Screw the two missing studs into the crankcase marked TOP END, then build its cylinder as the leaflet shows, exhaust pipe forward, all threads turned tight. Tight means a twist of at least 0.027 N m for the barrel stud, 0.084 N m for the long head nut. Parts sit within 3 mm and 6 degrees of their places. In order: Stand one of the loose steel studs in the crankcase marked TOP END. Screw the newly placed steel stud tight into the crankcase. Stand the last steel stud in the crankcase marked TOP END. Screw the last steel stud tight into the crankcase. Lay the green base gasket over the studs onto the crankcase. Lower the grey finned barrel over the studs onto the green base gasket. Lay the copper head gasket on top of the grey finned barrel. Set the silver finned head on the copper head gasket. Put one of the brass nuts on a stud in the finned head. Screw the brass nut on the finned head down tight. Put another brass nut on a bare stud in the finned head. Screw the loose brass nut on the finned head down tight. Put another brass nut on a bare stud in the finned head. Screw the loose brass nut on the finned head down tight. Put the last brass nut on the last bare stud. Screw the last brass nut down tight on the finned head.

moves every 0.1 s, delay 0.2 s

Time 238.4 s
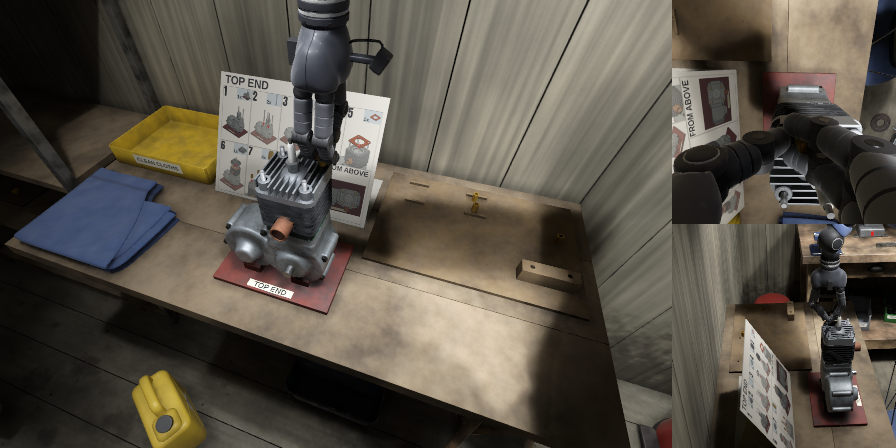C548 R495574358500600501460501408000t500492676i515509677m485511677e597462321

R499499499500500500500i500508501m500506500
hold
Ri500504500
R498499499500499500500i500502500m500500499
R498499500500486500500m500499499
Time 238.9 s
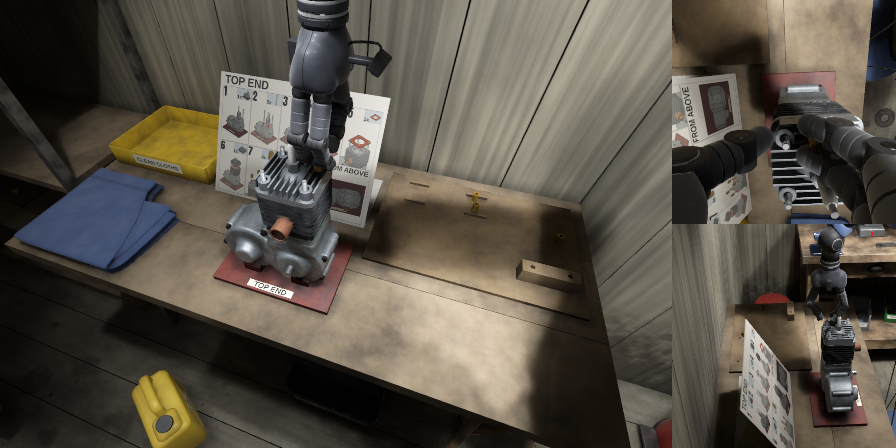C548 R495575358501600500458501409020t500479677i515522678m485523678e597462322

R498499501500470500500i500501500m500498499
R499499502500458500500i500499500m500497500e496491493
R498499502500453500500m500497500
R498498502501451500500i500499500m500496500
R497498502501449500500e493489492
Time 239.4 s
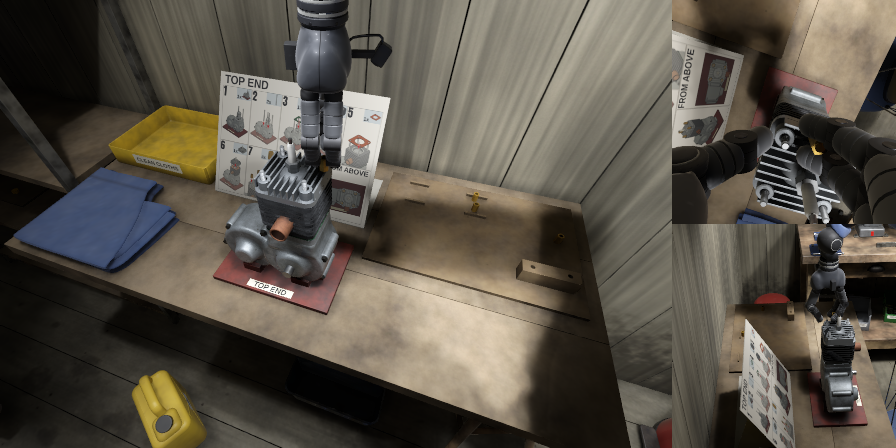C548 R495575359501600500501500400020t500479677i515522678m485522678e595460320

R497499502500450500500t500505500i500497500m500495500
R496499501500449500500t500506500i500496500m500495500
R496499501501449500500i500496501m500495500e491488491
R496498501501450500500t500506500i500496501m500494500e489486490
R496499500500450500500t500506500i500496501m500494500e489488491
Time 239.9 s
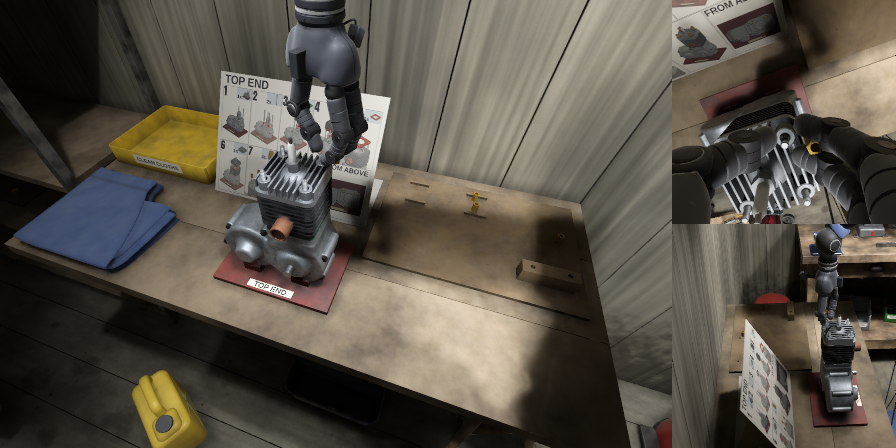C548 R494574360500600500580500440011t500483677i515517678m485518678e591454316

R496499499500456500500t500506500i500494500m500494500
R497499499500468500500t500505500i500494500m500494500
R499498499501491500500t500501499i500497499m500497499
R500499499500517500500t500505498i500497498m500496498
R501500499500537500500i500497498m500496497
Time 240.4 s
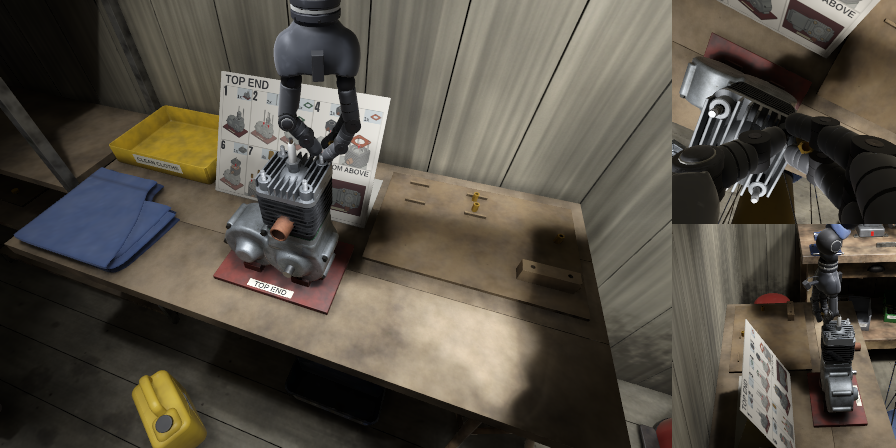C548 R493574361501600500600499508000t500491677i515509678m485511679e586448311

R502500499500548500500t500505498m500496498e510513511
R502499498500551500500m500497499
R501500497500551500500
R501500497500551500500e509514510
R501500497500551500500
